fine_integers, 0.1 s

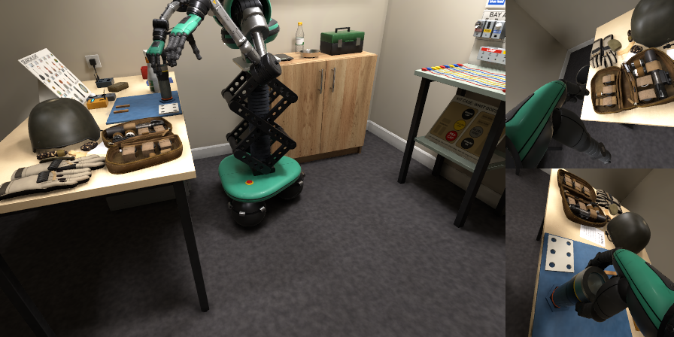R 449 3 911, 0 1 -100, 45 89 0, 53, tips 15 14 124, 24 81 125, 6 82 126, -10 43 56, -22 42 51. L 346 478 1031, 0 1 -100, -85 -53 -1, 96, tips 15 12 123, 21 -106 124, 4 -106 125, -12 -107 122, -28 -104 102. Base. Camera 377 1552 1207, -19 -84 -51, -97 25 -5
44923,319,91072,-7236,-30506,-91,5257,1456,1378,12435,2404,8096,12536,607,8173,12557,-1048,4280,5564,-2212,4233,5098,34573,47850,103060,-27390,15162,108,9600,1511,1202,12308,2108,-10567,12423,402,-10621,12530,-1249,-10690,12154,-2810,-10438,10221,0,0,0

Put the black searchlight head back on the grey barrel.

44765,463,91138,-12049,-28954,-103,3801,1589,3141,12121,2287,7246,12445,642,7302,12341,-1069,4308,5531,-2172,4229,5098,34538,47840,103095,-27383,15159,99,9600,1511,1202,12308,2108,-10567,12423,402,-10621,12530,-1249,-10690,12154,-2810,-10438,10221,6,-16,-2
